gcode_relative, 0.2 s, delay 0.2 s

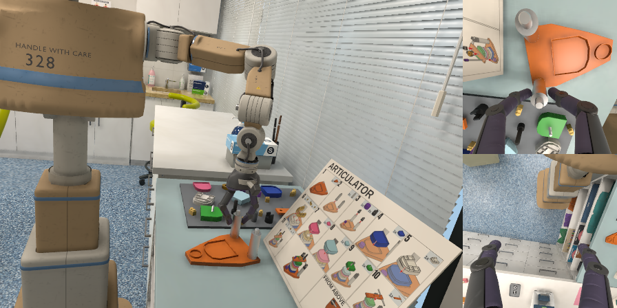R 285 -196 424, 0 0 -100, 0 100 0, 126, tips 0 -74 146, 0 74 147. L 366 448 67, 0 0 -100, 6 -100 0, 26, tips 0 22 145, 0 -21 146. Base. Camera 1106 102 509, -88 36 -30, 33 93 15

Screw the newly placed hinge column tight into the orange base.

T2 G91 G1 X-0.4 Y-0.2 Z0.1 A0.0 B0.1 C24.6 S29.9
